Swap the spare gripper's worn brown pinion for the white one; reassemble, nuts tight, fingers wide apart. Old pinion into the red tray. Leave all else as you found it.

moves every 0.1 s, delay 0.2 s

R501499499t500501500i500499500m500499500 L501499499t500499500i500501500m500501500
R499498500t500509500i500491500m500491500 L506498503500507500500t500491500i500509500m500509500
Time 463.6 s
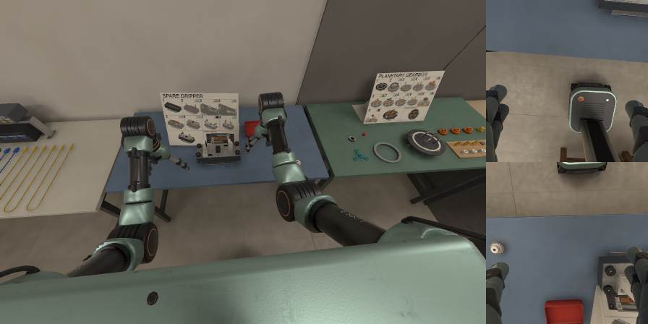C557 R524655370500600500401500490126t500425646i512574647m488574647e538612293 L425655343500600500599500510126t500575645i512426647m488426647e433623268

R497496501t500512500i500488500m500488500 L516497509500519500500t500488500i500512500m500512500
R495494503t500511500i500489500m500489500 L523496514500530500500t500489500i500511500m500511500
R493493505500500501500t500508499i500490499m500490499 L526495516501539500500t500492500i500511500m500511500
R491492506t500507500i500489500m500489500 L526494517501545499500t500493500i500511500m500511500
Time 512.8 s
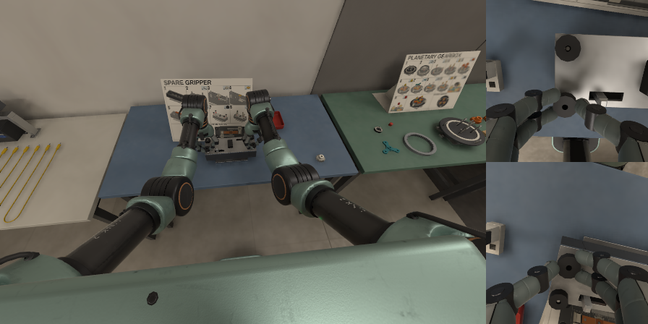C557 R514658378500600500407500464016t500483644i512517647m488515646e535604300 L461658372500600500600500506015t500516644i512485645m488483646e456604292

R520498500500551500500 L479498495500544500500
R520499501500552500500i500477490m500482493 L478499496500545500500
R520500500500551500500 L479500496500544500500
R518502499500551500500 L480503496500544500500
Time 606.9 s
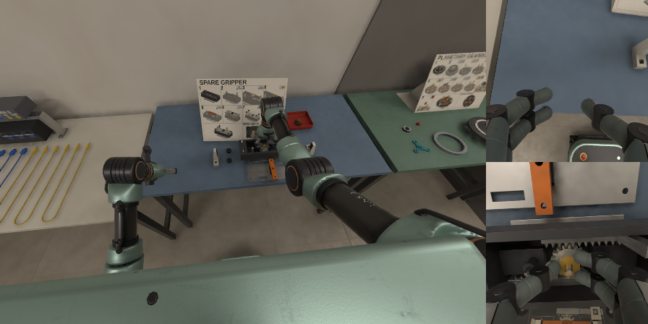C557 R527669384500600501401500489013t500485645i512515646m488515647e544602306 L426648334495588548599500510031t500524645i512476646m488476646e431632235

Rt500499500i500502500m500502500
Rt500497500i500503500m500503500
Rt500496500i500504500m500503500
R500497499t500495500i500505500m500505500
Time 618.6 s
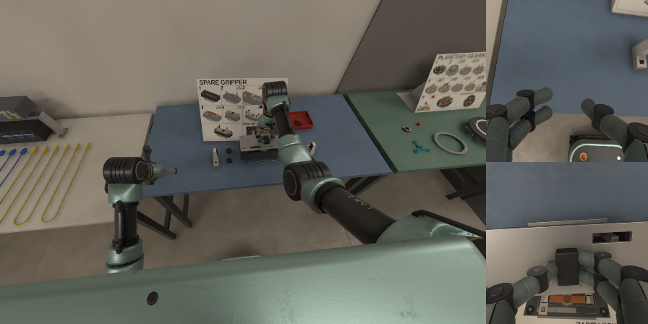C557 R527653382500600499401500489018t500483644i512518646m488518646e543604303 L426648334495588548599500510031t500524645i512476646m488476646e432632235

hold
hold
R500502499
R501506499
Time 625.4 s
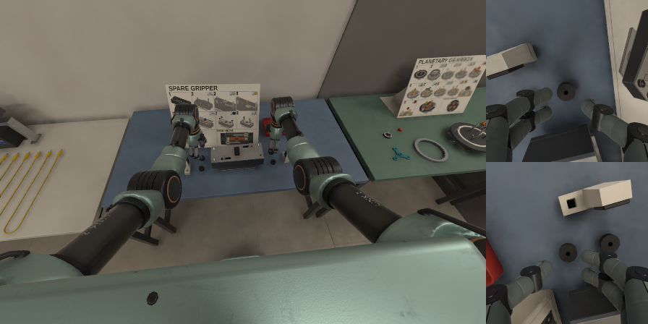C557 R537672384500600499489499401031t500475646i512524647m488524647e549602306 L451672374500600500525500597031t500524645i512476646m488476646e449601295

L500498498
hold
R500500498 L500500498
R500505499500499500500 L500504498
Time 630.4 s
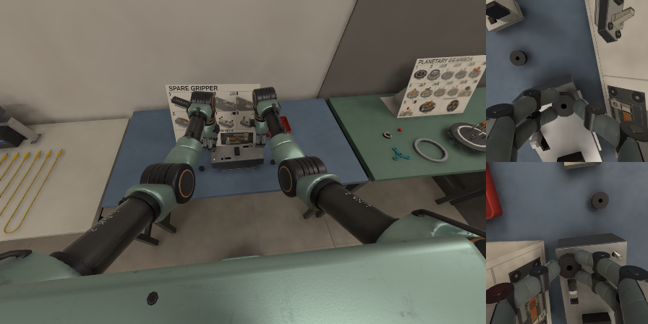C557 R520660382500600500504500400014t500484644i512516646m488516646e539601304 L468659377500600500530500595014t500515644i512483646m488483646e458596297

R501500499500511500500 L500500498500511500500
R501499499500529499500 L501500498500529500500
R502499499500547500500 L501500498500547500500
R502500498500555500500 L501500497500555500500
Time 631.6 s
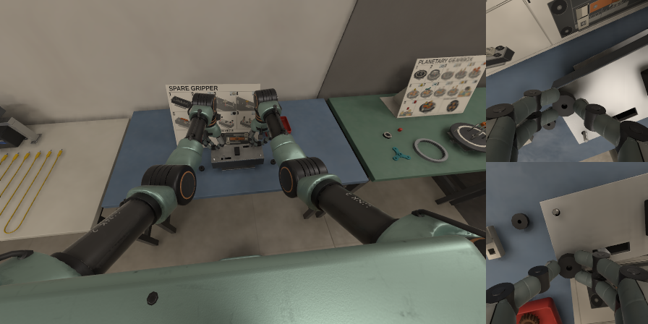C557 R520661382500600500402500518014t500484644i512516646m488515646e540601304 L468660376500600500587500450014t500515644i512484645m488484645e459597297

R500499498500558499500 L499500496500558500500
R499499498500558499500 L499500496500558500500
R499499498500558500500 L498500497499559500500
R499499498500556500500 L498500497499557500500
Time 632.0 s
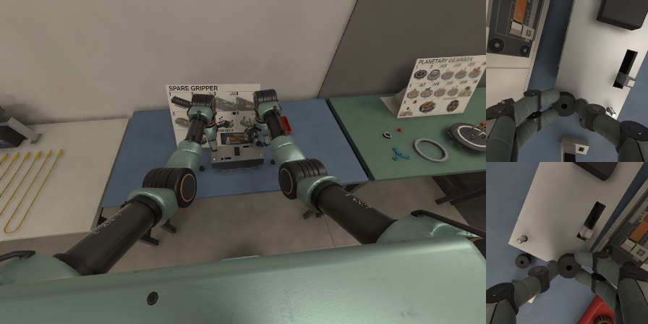C557 R520661381500600500450500586014t500484644i512516646m488515646e539602304 L468661375500600501519501402014t500515644i512484645m488484645e459599296

R499499499500558500500 L498500498499558500500
R499499499500557500500 L498500498500556500500
R499499499500557500500 L498499498500556500500
R500499499499557500500 L499499499500557500500
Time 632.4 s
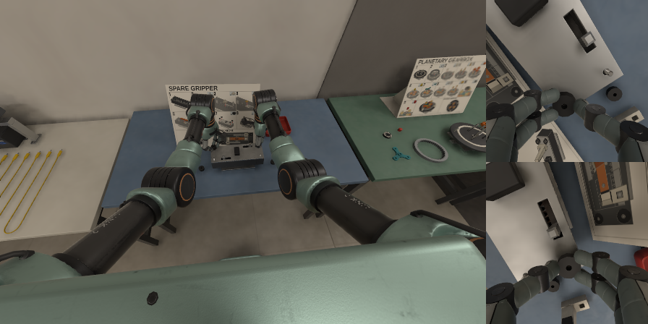C557 R519661381500600500532500595014t500484645i512516646m488515646e539602303 L467661376500600500438500421014t500515644i512484645m488484645e458598296

R500499500499558500500 L499500499499558501500
R500499500500558500500 L499499499500558501500
R500499500501557500500 L499499499500558500500
R500499500500558500500 L500499499500558500500
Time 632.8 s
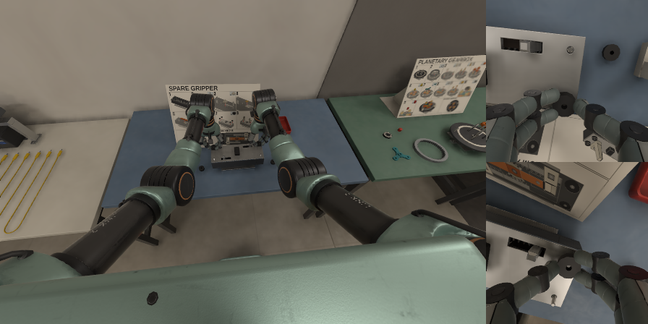C557 R519661382500600499592500539014t500484645i512516646m488515646e539601304 L467661376500600500400500494014t500515644i512484645m488484645e458598296

R501499500500557501500 L500499499500557501500
R501499500500557500500 L500499499500557501500
R501499500500558500500 L501499499500558500500
R501499500500557500500 L501499499500557500500
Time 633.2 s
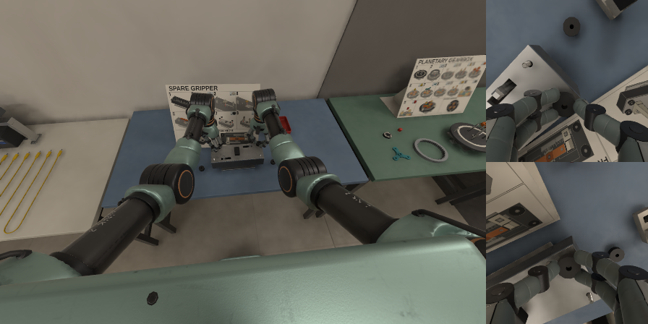C557 R519661382500600500590500456014t500484645i512516646m488515646e539601304 L467661377500600500430500572014t500516644i512484645m488484645e458597297

R501498500501540500500 L501499499501540500500
R501498499501518500500t500523489i500480491 L500499499501518500500
hold
hold
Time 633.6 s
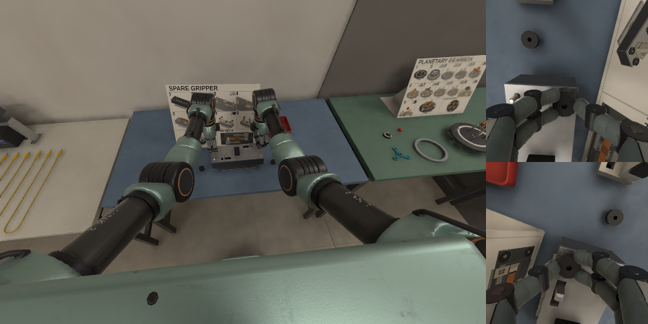C557 R519661382500600500542500409014t500484645i512516646m488515646e539600305 L467661377500600500491500600014t500516644i512484645m488484645e458596298

R501497499500497500500t500516494i500487495m500488496 L500497497500497500500t500485493i500511496m500512496
R501495499500490500500t500504499i500497499m500497499 L500495497500491500500t500496499i500503499m500503499
R501492499501472500500t500499500i500501500m500501500 L500493497500472500500t500501500i500499500m500499500
R500490498501453501500t500498500i500502500m500502500 L500491497501453501500t500502500i500497500m500498500
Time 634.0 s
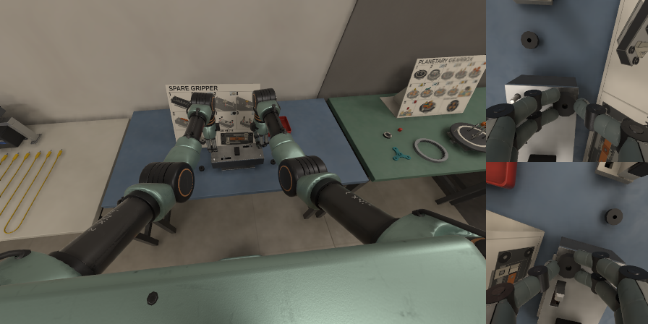C557 R519661382500600499545499410015t500483645i512516646m488515646e539600305 L467660377501600499488501599015t500517644i512484645m488484646e458596297

R500491498501444501500t500497499i500503499m500503499 L500491497501444501500t500501499m500498500
R500495498500441500500 L500495497500442500500
R500499498500442500500t500498500i500503500m500503500 L499499498500442500500t500502500i500498500m500498500
R499499498500442500500t500498501i500502501 L499500499500442500500t500503501i500498501
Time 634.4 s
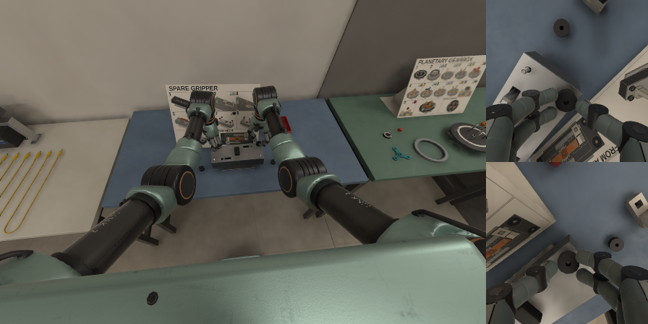C557 R519658382499600500591501458021t500480645i512518646m488518646e539601305 L467658376500600500428500570020t500519644i512482645m488482646e458597297

R500499497500442500500m500502501 L500499498500442500500t500503501i500498501m500498501
R500498497500443500500i500501501 L500498497500443500500i500498501
R501499497501443500500 L500498496500443500500
R501499498501442500500 L500499497500443500500
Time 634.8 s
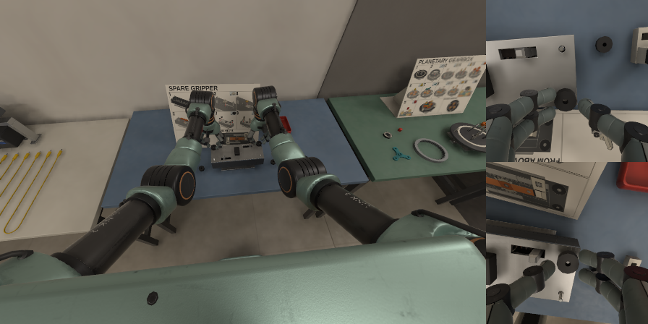C557 R519658382500600499591500542026t500478646i512521646m488521646e539601304 L467658376500600500400500491024t500521645i512480646m488480646e458597296

R501499498500442500500 L500499498500442500500
R501499498500443500500 L501499498500442500500
R501499499500444500500 L501498498500444500500
R501499499500442500500 L501499498500443500500
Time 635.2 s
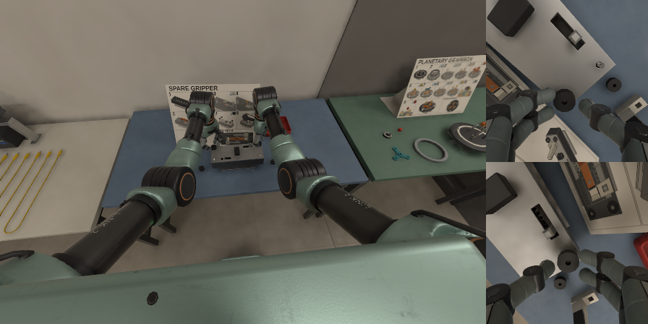C557 R520658381500600500528500596026t500478646i512521647m488521647e539602304 L467658376500600500442500419026t500522645i512479647m488479647e458598296

R501498499500442500500 L501499498500442500500
R501499498500443500500 L501499499500443500500t500501501
R501499499500442500500 L501499499500442500500
R501499499500443500500 L500498499500443500500t500501500
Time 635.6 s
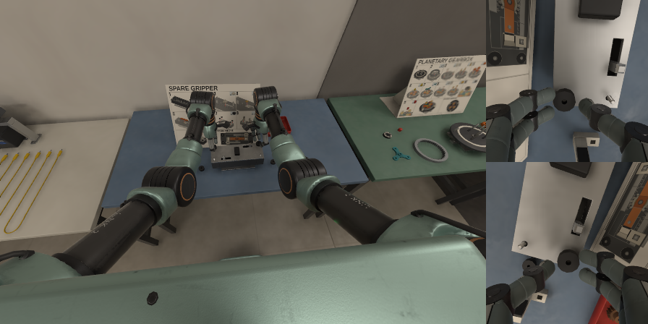C557 R520658382500600500446500584026t500478646i512521647m488521647e539602304 L468658375500600500523500403026t500522645i512479647m488479647e459598296

R500499500500444500500 L500498499500444500500
R500499500500442500500 L500498499500442500500
R500498500500442500500 L500499499500442501500
R500499499500443500500 L500500500500443501500
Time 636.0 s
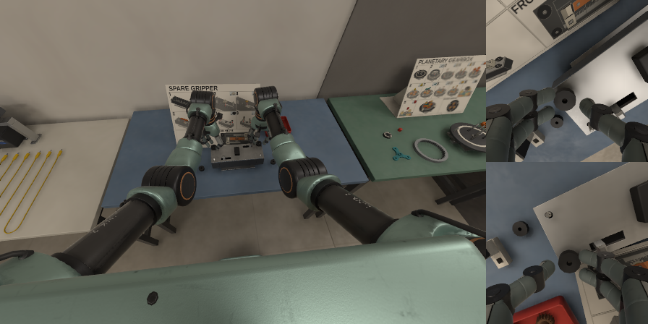C557 R520658382500600500401500514026t500478646i512521647m488521647e539601304 L468658376501600500589499454027t500523645i512479647m488479647e459598296

R499501499500443500500 L500502500500443500500
R499504499500442500500 L499504499500442500500
R499504499501443501500 L499504499500443500500
R499503499501442501500 L500503499500442500500
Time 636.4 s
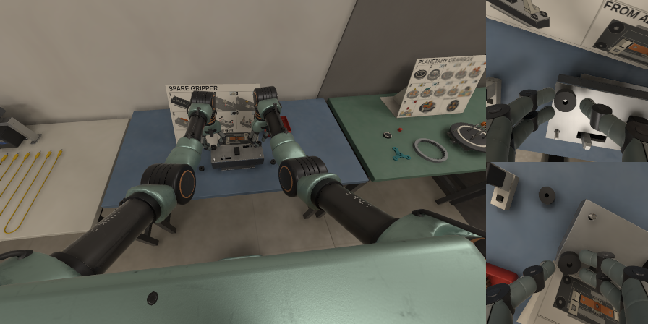C557 R520659382500600499424500435026t500478646i512521647m488521647e539601305 L468659376500600499593500536027t500523645i512479647m488479647e458597297

R499501499500444500500 L500501498500444500500
R500500499500461500500 L499500498500461501500
R500499498500482500500 L499500498500482501500
hold
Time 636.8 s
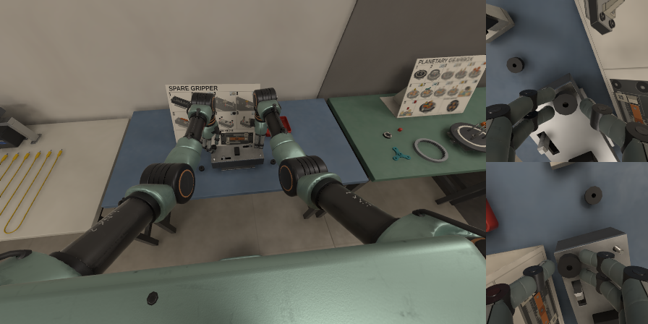C557 R520660383500600500497500400026t500478646i512521647m488521647e539600305 L468660376501600499537500593027t500523645i512479647m488479647e458596297

hold
R500499498500502500500t500502500i500498500m500498500 L500498498500502500500t500499500i500501500m500502500
R500499498500503500500t500506500i500495500m500495500 L500498498500503500500t500496500i500505500m500505500
R500499498500504500500i500495500 L500498499501504500500m500505500
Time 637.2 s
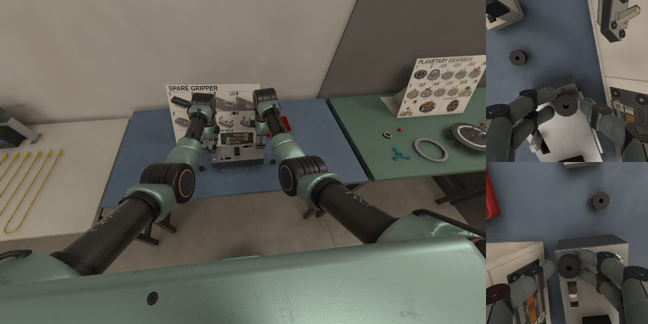C557 R520660382500600499504499400026t500478646i512521647m488521647e539600305 L468661376500600499530501596027t500523645i512479647m488479647e458596297

R500499499501509500500t500505500i500494500m500498500 L500499499501509499500t500496500i500505500m500506500
R501499499501528500500t500507497i500495498m500494498 L500499498500528499500t500496500i500501500
R501499498500547500500t500515493i500489495m500488495 L501499498500547500500t500496498i500505498m500504498
R501499498499555500500t500517491i500488494m500485494 L501499498500555500500t500486495i500512496m500510496
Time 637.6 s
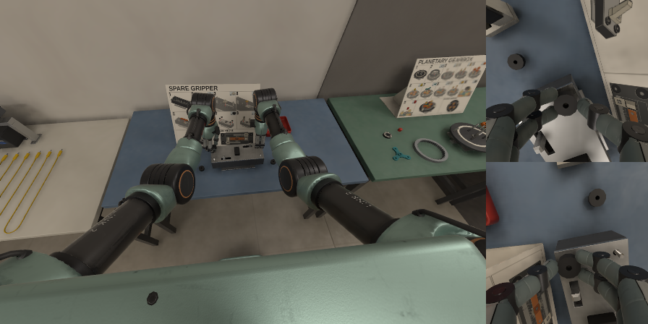C557 R520661383500600500491500400019t500482646i512517647m488519647e539601305 L468660377501600500542500591019t500519645i512482647m488484647e458597297

R501498498500557500500t500519491i500487494m500485494 L500499498500557500500t500480491i500517493m500515493
R501498498500556500500t500521489i500485493m500483493 L500498497501557500500t500479490i500519492m500517493
R500498498500558500500t500519491i500486494m500484494 L500498497501558500500t500481491i500517493m500516493
R500498498500558500500t500521489i500484493m500482493 L500498497500558500500t500479490i500518493m500517493
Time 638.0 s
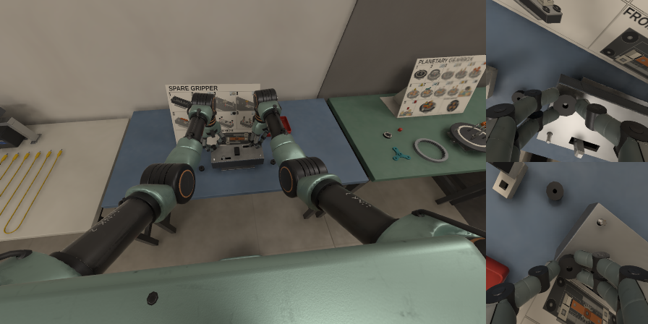C557 R520661382500600500422500438015t500484645i512516646m488517646e539601304 L468661376500600499595500532015t500517645i512484646m488485646e458597297

R500497498500558500500t500522489i500482493m500481493 L500498497500557500500t500478489i500520492m500518492
R500498498500557500500 L500498497500557499500
R500498498500557500500 L500498498500558499500
R500498498500558499500 L500498498500558500500
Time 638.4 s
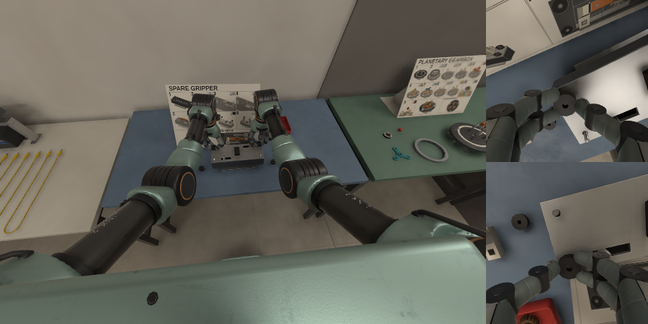C557 R520661381499600499402500518015t500484644i512516646m488517646e539602304 L468661376500600500587500450015t500516644i512484646m488485646e459598296

R500498499500558499500 L500498497500558500500
R500498499500558500500 L500498497500558500500t500480490i500518492m500517493
R500498499501557500500 L499498498500557500500t500479490i500519492
R500498499500557500500 L500498498500557500500t500478489i500520491m500518492
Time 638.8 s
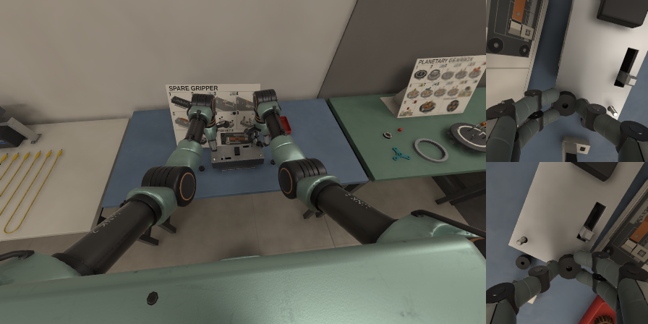C557 R520661381500600499450501586015t500484645i512515646m488516646e539602304 L468661376500600500518500402015t500516644i512484646m488485646e459598296

R500498499500558500500 L500498498500557500500
R500498499500558500500 L500498498500557500500
R500498499500558500500 L500498498500558500500
R501498500500557500500 L500498498500557500500
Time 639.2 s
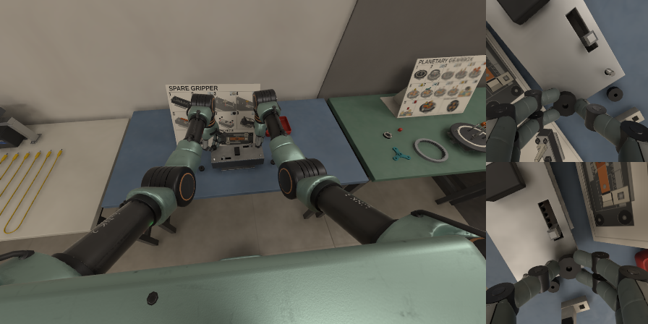C557 R520661381500600500532501595015t500484645i512515646m488516646e539602303 L467661376500600500438500421014t500516644i512484646m488485646e458598296

R501498500500557500500 L500498498500557500500
R501498499500558500500 L500498498500558500500
R501498499500556500500 L500498498500557500500
R501498499500557500500 L500498498500558501500
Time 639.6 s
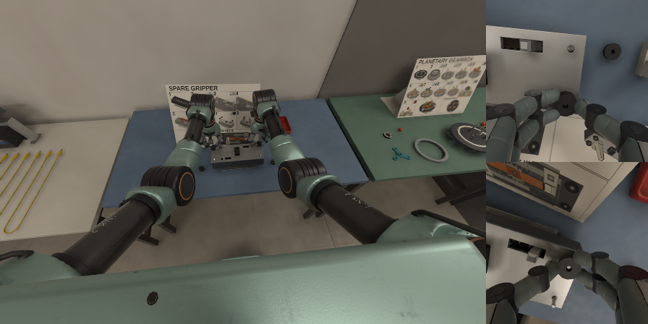C557 R519661382499600500592501538015t500484645i512515646m488516646e539601304 L467661376501600500400501495014t500516644i512484646m488485646e458598296

R501498499500557500500 L500498498500557501500
R501498499500557500500 L500498498500556500500
R501498499500557500500 L500498498500557500500
R501498499500557500500 L500498498500557500500
